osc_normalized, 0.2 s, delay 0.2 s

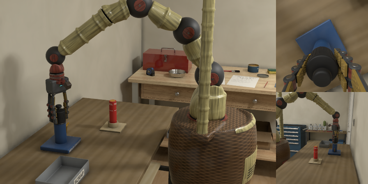R 579 389 998, 1 0 -100, 16 99 0, 55. Camera -572 1493 1628, 52 -79 -31, -83 -55 0

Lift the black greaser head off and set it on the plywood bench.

[-0.001, -0.002, 0.004, 0.004, 0.003, 0.666, 0.30]
